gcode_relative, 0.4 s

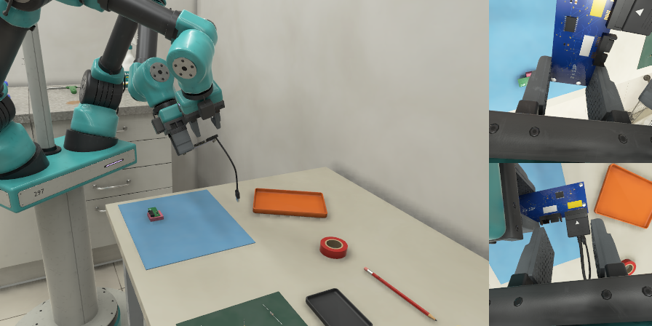R 651 -27 249, -12 45 -89, 57 76 31, 42. L 595 -38 181, 51 -4 -86, 65 -64 42, 39. Camera 1186 -780 523, -46 81 -37, 86 50 4

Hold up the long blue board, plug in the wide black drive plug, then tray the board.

T1 G91 G1 X5.6 Y-79.0 Z24.5 A0.0 B-0.1 C-5.3 S41.7
T2 G91 G1 X32.0 Y23.2 Z4.2 A-0.1 B0.3 C8.3 S29.1
